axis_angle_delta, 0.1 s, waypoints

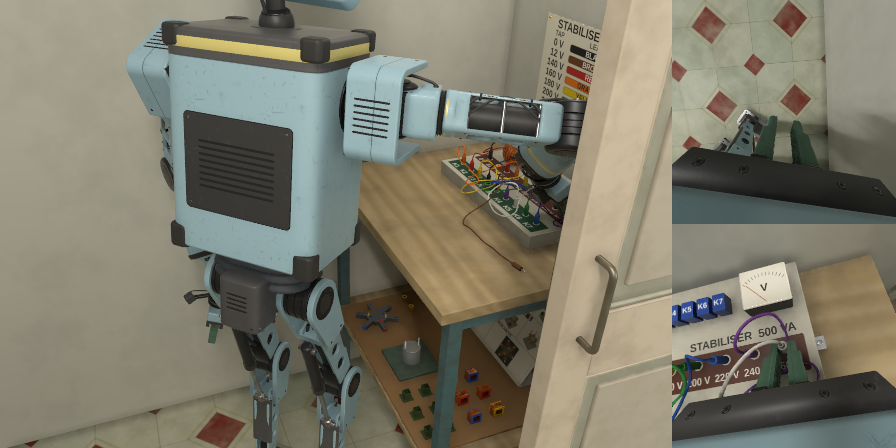R 436 -559 881, 39 -40 -83, -70 -71 1, 11. L 33 288 473, -15 21 -97, 88 47 -4, 20. Base. Camera -1050 -660 1682, 76 38 -52, 44 -90 -2

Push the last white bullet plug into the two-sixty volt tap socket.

right position: 0.0 0.0 -0.2; rotation: -0.95 0.20 0.24 0.4; gripper: 3.1
left position: 0.1 0.0 0.0; rotation: 0.91 -0.09 0.41 1.0
base: 0.0 0.0 0.0
